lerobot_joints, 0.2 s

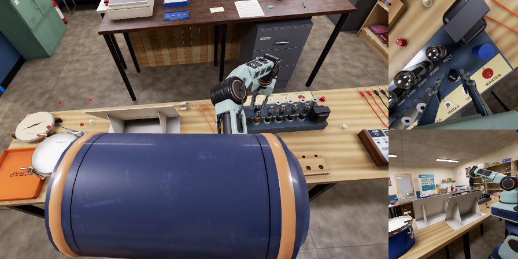R joints -5 62 -51 68 47 70 163, 617 -220 99, 1 -1 -100, 47 88 -1, 36. Torso joints 392. Base. Camera -98 107 945, 57 2 -82, -5 -100 -6
{"j1.pos": -5.3, "j2.pos": 62.2, "j3.pos": -51.5, "j4.pos": 68.0, "j5.pos": 47.0, "j6.pos": 69.6, "j7.pos": 162.8, "grip.pos": 26, "t1.pos": 391.5, "forward.pos": 0.0, "left.pos": 0.0, "turn_left.pos": 0.0}

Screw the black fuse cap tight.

{"j1.pos": -5.4, "j2.pos": 62.2, "j3.pos": -51.5, "j4.pos": 68.1, "j5.pos": 47.0, "j6.pos": 69.6, "j7.pos": 162.8, "grip.pos": 29, "t1.pos": 391.5, "forward.pos": 0.0, "left.pos": 0.0, "turn_left.pos": 0.0}
